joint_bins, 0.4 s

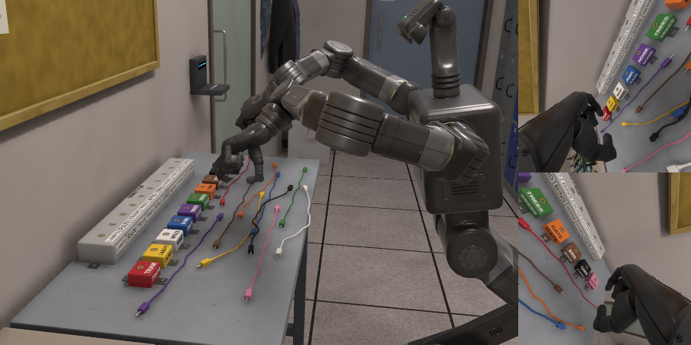R joints 123 30 -101 106 -114 100 -119, 539 -177 978, -1 -52 -86, 100 -2 0, 17, tips 16 23 107, 18 66 105, 6 43 73, -10 40 65, -22 39 59. L joints 126 44 -105 116 64 -96 57, 513 247 969, 0 52 -86, -100 1 0, 22, tips 16 -21 106, 17 -72 108, 6 -44 74, -10 -40 66, -21 -39 60. Torso joints 182. Base. Camera 296 1335 1376, 14 -94 -32, -99 -15 1

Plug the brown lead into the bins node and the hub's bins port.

102 98 94 116 98 136 143 51 128 126 129 127 133 130 128 128 130 128 128 128 129 128 128 99 98 95 104 85 128 136 41 128 126 128 128 131 127 128 128 128 128 127 127 128 128 127 128 128 128 128
